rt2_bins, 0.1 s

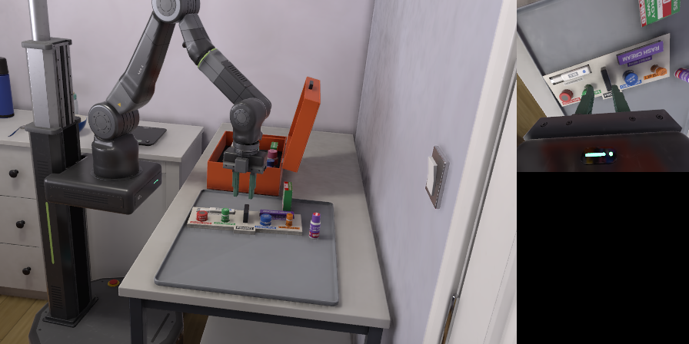R 530 -176 928, 0 0 -100, 100 -5 0, 33. Camera 800 -1412 1511, -17 91 -38, 98 21 6

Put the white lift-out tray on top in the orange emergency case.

0 129 128 127 128 127 139 179
